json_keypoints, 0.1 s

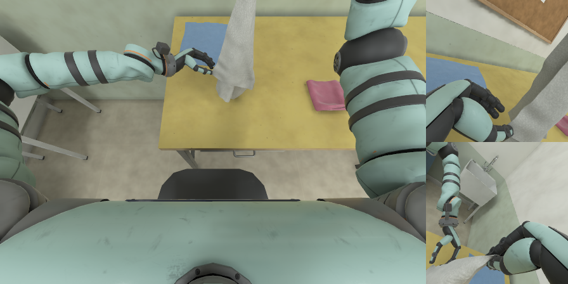R 502 -67 1204, 6 12 -99, 43 89 13, 0, tips 11 38 104, 19 40 105, 3 41 107. L 493 9 973, -20 -90 -38, -98 17 12, 21, tips 12 -23 104, 18 -56 105, 3 -56 105. Base. Head 0 63. Camera 127 0 1325, 32 0 -95, 0 -100 0
{"right": {"points": [494.7, -81.6, 1322.5, 497.3, -76.4, 1202.2, 505.9, -58.5, 1204.8], "thumb": [11.4, 38.4, 103.9], "index": [18.8, 40.4, 105.0], "middle": [3.0, 41.0, 106.7]}, "left": {"points": [517.7, 117.7, 1018.6, 473.4, 12.8, 975.7, 513.4, 5.9, 970.6], "thumb": [12.3, -22.7, 104.4], "index": [17.6, -56.2, 105.1], "middle": [3.3, -56.2, 105.1]}, "base": [0.0, 0.0, 0.000], "head": [-0.001, 1.100]}

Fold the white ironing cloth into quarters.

{"right": {"points": [494.5, -81.5, 1322.7, 497.1, -76.2, 1202.4, 505.7, -58.3, 1205.1], "thumb": [17.7, 69.9, 84.5], "index": [14.0, 16.8, 90.6], "middle": [5.2, 26.5, 97.4]}, "left": {"points": [513.1, 104.1, 1014.8, 468.2, -0.5, 971.3, 509.1, -7.5, 966.0], "thumb": [12.4, -22.4, 105.0], "index": [17.3, -56.4, 105.8], "middle": [3.3, -56.5, 105.2]}, "head": [-0.002, 1.099]}
